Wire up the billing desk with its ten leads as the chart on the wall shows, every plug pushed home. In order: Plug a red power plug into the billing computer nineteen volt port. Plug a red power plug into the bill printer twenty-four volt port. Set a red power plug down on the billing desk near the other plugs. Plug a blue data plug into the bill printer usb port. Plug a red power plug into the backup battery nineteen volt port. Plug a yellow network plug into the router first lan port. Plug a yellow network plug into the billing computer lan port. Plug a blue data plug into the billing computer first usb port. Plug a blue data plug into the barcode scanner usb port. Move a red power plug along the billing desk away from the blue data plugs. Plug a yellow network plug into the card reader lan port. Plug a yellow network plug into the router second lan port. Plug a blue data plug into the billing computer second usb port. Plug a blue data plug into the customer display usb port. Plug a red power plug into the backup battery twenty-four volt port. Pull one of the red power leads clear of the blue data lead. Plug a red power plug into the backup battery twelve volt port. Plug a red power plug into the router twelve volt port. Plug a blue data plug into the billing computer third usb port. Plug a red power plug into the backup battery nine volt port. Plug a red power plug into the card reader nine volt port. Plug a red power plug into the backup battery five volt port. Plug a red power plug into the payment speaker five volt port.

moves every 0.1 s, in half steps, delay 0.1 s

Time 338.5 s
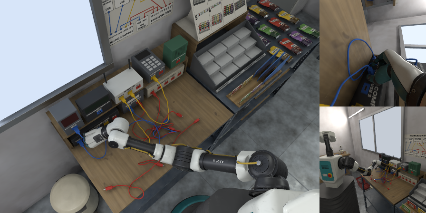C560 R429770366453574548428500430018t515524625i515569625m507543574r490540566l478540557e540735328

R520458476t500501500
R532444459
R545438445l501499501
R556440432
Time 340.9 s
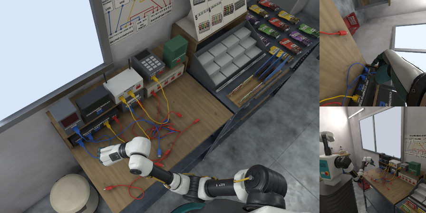C560 R454747340461574555418500442016t515525625i515569625m507543574r490540566l479539560e548752298

B537552435
B540555432
B541557430
B541557429
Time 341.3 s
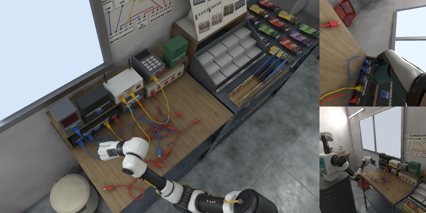C560 R453747347472574562409500459016t515525625i515569625m507543574r490540566l479539560e538752288

B541557429
B539554433
B537551436
B533547441
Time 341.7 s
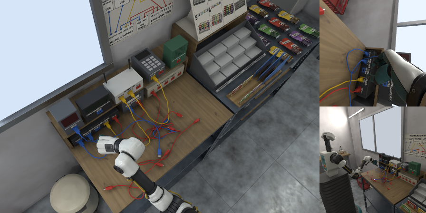C560 R453747354486574566402500479016t515525625i515569625m507543574r490540566l479539560e525752279

B530543447
B525537455
B520530463
B515523472
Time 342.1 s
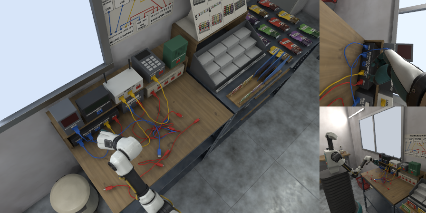C560 R455747358494574567400500491016t515525625i515569625m507543574r490540566l479539560e518752275

B510514483
B504506492
hold
hold
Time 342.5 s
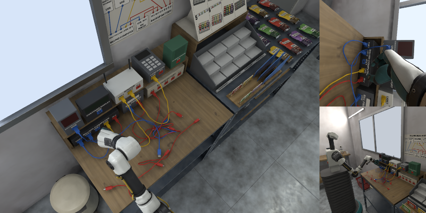C560 R456747360497574568400500496016t515525625i515569625m507543574r490540566l479539560e514752273

hold
hold
hold
hold
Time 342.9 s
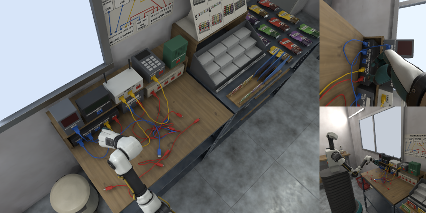C560 R456747360497574568400500496016t515525625i515569625m507543574r490540566l479539560e513752273

hold
hold
R520484496498500500500
R542472494494500501500
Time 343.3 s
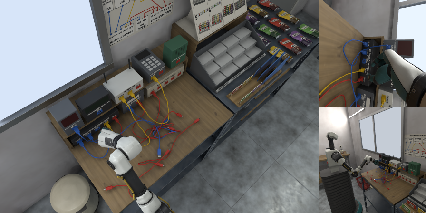C560 R456747360497574567400500496016t515525625i515569625m507543574r490540566l479539560e513752273

R566464496486502499500
R580466496476502498500
R590472497466502499500
R594478497460502500500
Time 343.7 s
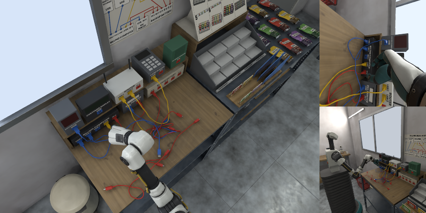C560 R472741359498583555400500497016t515525625i515569625m507543574r490540566l479539560e532750286

R594486497458502500500
R592492497458502500500
R586500496458502500500
R582506496458504500500
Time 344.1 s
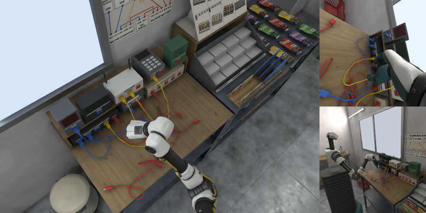C560 R489741358499594533400500498016t515525625i515569625m507543574r490540566l479539560e555740297

R572510499458504500500
R566516499458504500500
R556520500458502500500
R546524501458502502500
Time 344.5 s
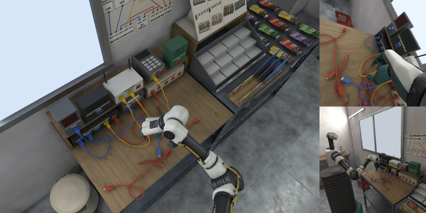C560 R505745357500600501400500501016t515525625i515569625m507543574r490540566l479539560e578722303

R536530502460502502500
R530538503462504500500
R522546502462504500500
R514552501466502501500
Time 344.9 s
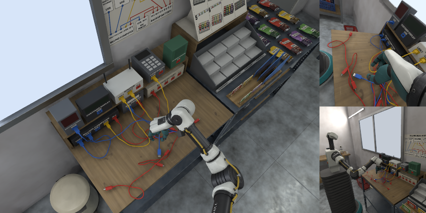C560 R512753357499596473400500503016t515525625i515569625m507543574r490540566l479539560e574723304

R508556499478500500500
R504556498490500499500
R502546498
R502530498
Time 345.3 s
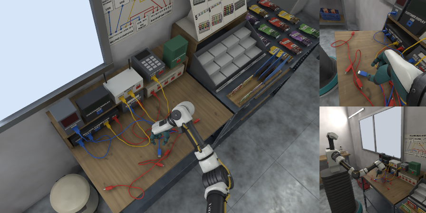C560 R513764357499593462400500503016t515525625i515569625m507543574r490540566l479539560e568728304

R500516498
R500508496
R500502496
hold
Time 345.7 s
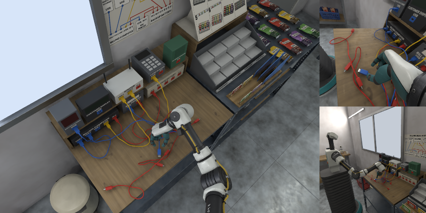C560 R513767357499593463400500503016t515525625i515569625m507543574r490540566l479539560e567729303

R500496498
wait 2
R501502488500498500500
R502508480500496502500
R504518476500494502500
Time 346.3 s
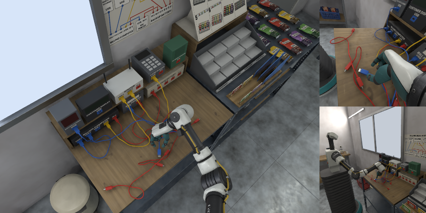C560 R513768356499593462400500502016t515525625i515569625m507543574r490540566l479539560e567729303

R504522480500494500500
R501524486500496500500
R499522492
R500518496
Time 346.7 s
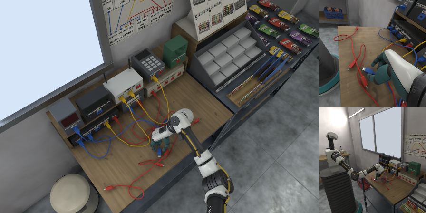C560 R513773353500593463400500499016t515525625i515569625m507543574r490540566l479539560e569731301

R500512498
R500504498
hold
hold
Rt500505500i500496500
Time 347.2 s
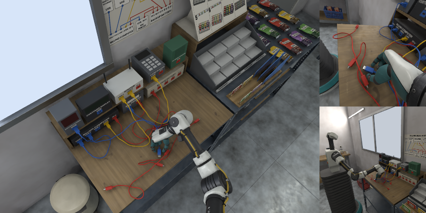C560 R513775353500593463400500499016t515525625i515569625m507543574r490540566l479539560e568732300

hold
Rt500506500i500496500
Rt499506500i500495500
hold
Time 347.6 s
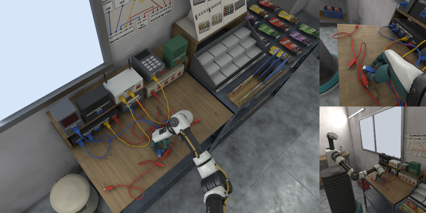C560 R514775353500593463400500499009t516530625i515564625m507543574r490540566l479539560e568732300

Rt499506499i500495500
Rt499507499i501495500
Rt499503499i500499500
Rt500512496i502489496m500500498r500500499l500500499
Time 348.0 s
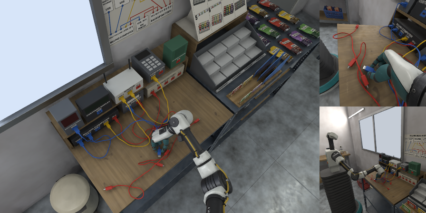C560 R514775353500593463400500499005t516532625i515561626m507543575r490540566l479539560e568732300

Rt501521492i503480492m500500497r500500497l500500497
Rt502527489i505474488l501500497
Rt502523491i504478491m500500497r500500497
Rt501515495i503486495m500500497r500500497l501501497
Rt500511496i502489496m500500497
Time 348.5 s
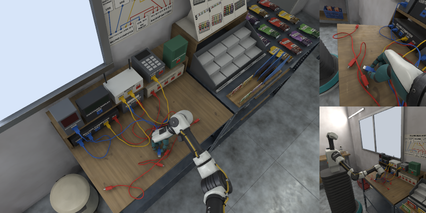C560 R513776353500593463400500499003t516534624i516560625m507543571r490540563l479539557e568732300

Rm500500497r500500497
Rm500500497r500501497l500500498
Rt500512497m500500497l500500498
hold
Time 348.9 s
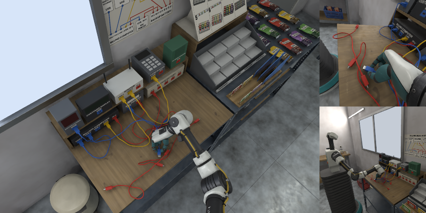C560 R513776353500593462400500499004t516533624i516560625m507543567r490540559l479540554e568732300

R500494498m500500497r500501498l500501498
R501486506
R500476516t501512496m500501498
R498470520r499501499l500501499
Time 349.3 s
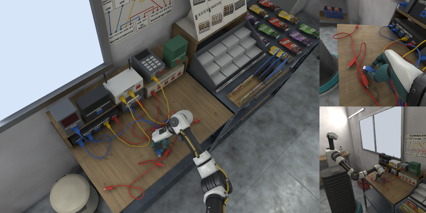C560 R514774354500593462400500499004t515533624i516560625m507544564r490541557l478541551e567731302

R498468520m500501499
R500470516
R499474514
R501480510
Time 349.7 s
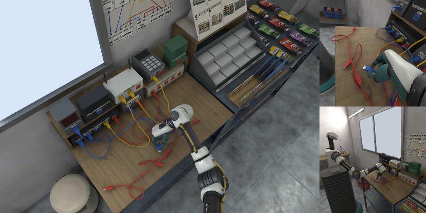C560 R513769358500593462400500499004t516534624i516560625m507545563r490542556l478542551e564730304

R501486506
R500492500
hold
hold
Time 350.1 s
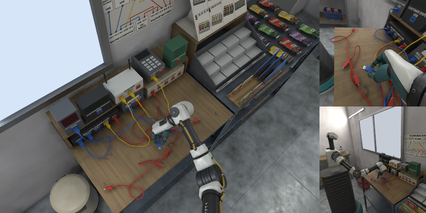C560 R513767360500593462400500499004t516534624i516560625m507545563r490542556l478542551e562728306

hold
hold
R500480498500504496500
R500462498499510492500
R500442496501516488500
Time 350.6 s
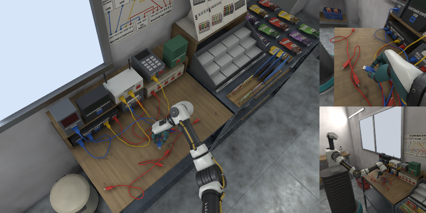C560 R513766360501593462400501500004t516534624i516560625m507545563r490542556l478542551e562728306

R499428492502522484500
R498414482502526480500
R499402472502528478500t502514495i502486495r500501499
R498398458502524480500t503517494i503483494
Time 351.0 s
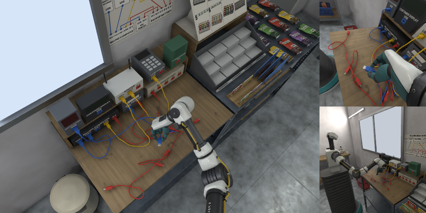C560 R513750358506593463402513517004t516534624i516560625m507545563r490542556l478542551e571723306

R495398448502522480500t503520493i503481492
R483406445506524483500t503522492i504478491
R467414453511528489500t503524491i504476490
R453440472516530496500t503525490i505475489
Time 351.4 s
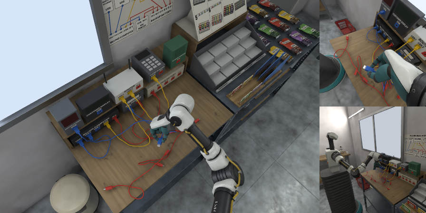C560 R511731349512593465409524534003t517534624i517560625m507545563r490543556l478542551e577716307

R443468492518532502500
R438492502519532506500i504475489
R438502506519532510500
R445506509517532510500
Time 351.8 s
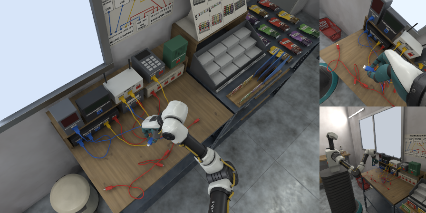C560 R500726347503597475419517556003t517534624i516560625m507545563r490543556l478542551e566725306

R451506509515534513500t502522492i504478491
R456506506513534513500t502524491i504476490
R460506504511534513500t503525490i505475489
R462506502509536513500t502525490
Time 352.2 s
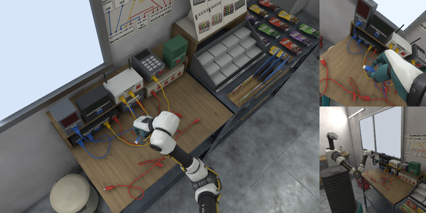C560 R490728350490598486434504575003t517534624i518560625m507545563r490543556l478542551e553736301

R464506502509536513500t502522492i501477490
R466504503505536514500t503524490i505476489
R468504503501536514500t503525489i504475488
R470504503497536514500t504525490i500474488
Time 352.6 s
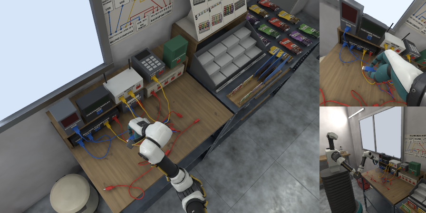C560 R482729351477597494455495589003t515534624i518560625m507545563r490543556l478542551e538745294

R470504505497536512500i505475489
R471504507495536513500t503522492i504478491
R469504509493536511500t503524490i505477490
R471504509491538509500t502522491i504479491
